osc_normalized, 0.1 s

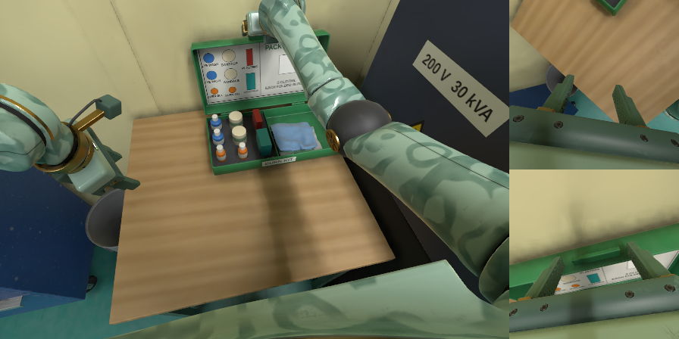R 793 -173 295, 83 -2 -55, -3 -100 -1, 95. L 417 187 243, 35 -11 -93, -85 -46 -26, 60. Base. Head -11 56. Camera 124 -14 617, 55 -11 -83, -20 -98 0

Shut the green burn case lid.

[0.019, -0.002, -0.019, 0.000, 0.000, 0.000, -0.68, 0.000, 0.000, 0.000, 0.000, 0.000, 0.000, -0.09, 0.000, 0.000, 0.000, 0.000, 0.000]
